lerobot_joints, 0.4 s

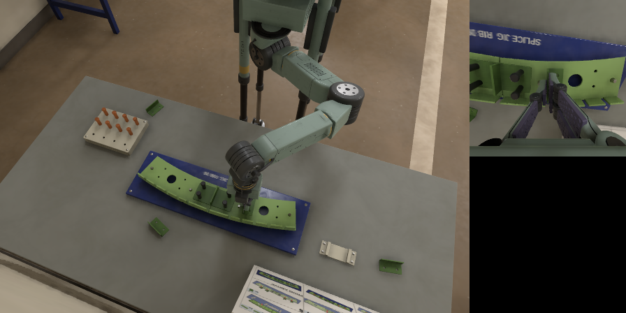R joints -58 101 78 92 78 101 136, 747 97 930, 0 0 -100, -13 99 0, 2. Torso joints 603. Base. Camera 1084 222 1823, -45 -20 -87, -36 93 -3
{"j1.pos": -57.6, "j2.pos": 101.4, "j3.pos": 78.4, "j4.pos": 91.5, "j5.pos": 77.9, "j6.pos": 101.2, "j7.pos": 136.1, "grip.pos": 2, "t1.pos": 603.1, "forward.pos": 0.0, "left.pos": 0.0, "turn_left.pos": 0.0}

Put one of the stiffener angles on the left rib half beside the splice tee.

{"j1.pos": -58.0, "j2.pos": 100.7, "j3.pos": 79.0, "j4.pos": 92.4, "j5.pos": 78.5, "j6.pos": 100.4, "j7.pos": 135.9, "grip.pos": 0, "t1.pos": 603.1, "forward.pos": -0.2, "left.pos": -0.2, "turn_left.pos": 0.0}
